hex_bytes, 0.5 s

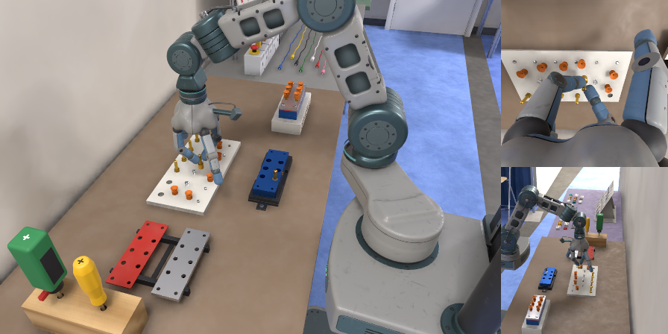R -128 561 740, 0 100 0, -87 0 -49, 3, tips 0 -10 157, 104 0 153, 0 11 157, -104 0 153. Base. Camera 654, 0 63 78, 100 1 0

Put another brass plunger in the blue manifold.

A822E57C2800800800FFF8008008007CD80081E80080080083380081E800800800
